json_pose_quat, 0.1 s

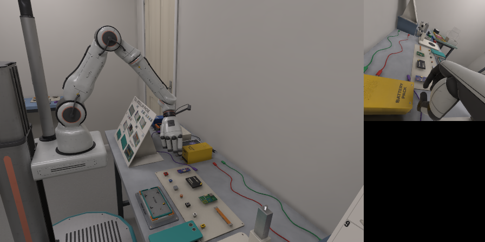R 532 -145 61, 14 -10 -99, -36 -93 4, 3, tips 24 49 155, 26 84 157, 9 62 106, -14 57 94, -30 55 85. Base. Camera 96 -1029 590, 42 84 -33, 90 -44 4
{"arm": {"position": [0.532, -0.145, 0.061], "rotation": [0.034, 0.979, -0.183, 0.079], "gripper": 0.003, "thumb": [0.024, 0.049, 0.155], "index": [0.026, 0.084, 0.157], "middle": [0.009, 0.062, 0.106], "ring": [-0.014, 0.057, 0.094], "little": [-0.030, 0.055, 0.085]}, "base": [0.000, 0.000, 0.000]}

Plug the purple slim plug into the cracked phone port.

{"arm": {"position": [0.532, -0.145, 0.056], "rotation": [0.034, 0.979, -0.185, 0.081], "thumb": [0.025, 0.049, 0.154], "index": [0.025, 0.084, 0.157], "ring": [-0.014, 0.058, 0.094], "little": [-0.029, 0.055, 0.084]}}
